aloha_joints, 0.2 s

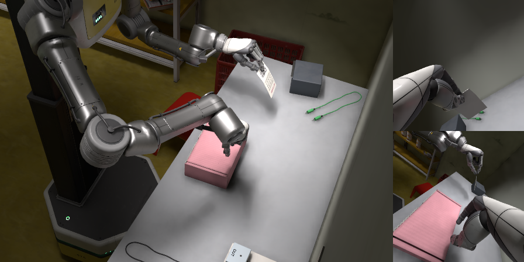R joints 54 50 -70 101 88 -48 -34, 596 -126 981, 0 -2 -100, 7 100 -2, 16, tips 15 28 134, 17 73 136, 7 47 81, -11 44 72. L joints -6 11 -22 111 -46 -31 53, 592 200 1043, 72 2 -70, -70 -1 -72, 0, tips 18 -46 133, 18 -58 135, 7 -48 68, -11 -47 60. Torso joints 912. Base. Camera 810 -1095 2152, -21 63 -74, 93 35 3
[-0.106, 0.186, -0.389, 1.944, -0.801, -0.538, 0.917, 0.00, 0.018, -0.046, 0.133, 0.018, -0.058, 0.135, 0.007, -0.048, 0.068, -0.011, -0.047, 0.060, 0.945, 0.870, -1.213, 1.762, 1.540, -0.835, -0.586, 0.16, 0.015, 0.028, 0.134, 0.017, 0.073, 0.136, 0.007, 0.047, 0.081, -0.011, 0.044, 0.072, 0.912, 0.000, 0.000, 0.000]

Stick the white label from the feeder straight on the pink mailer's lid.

[-0.100, 0.205, -0.525, 1.950, -0.934, -0.622, 1.044, 0.00, 0.018, -0.056, 0.129, 0.019, -0.046, 0.130, 0.007, -0.048, 0.067, -0.011, -0.047, 0.060, 0.945, 0.870, -1.213, 1.761, 1.540, -0.835, -0.587, 0.16, 0.015, 0.028, 0.134, 0.016, 0.074, 0.136, 0.007, 0.047, 0.081, -0.011, 0.044, 0.072, 0.912, 0.000, 0.000, 0.000]
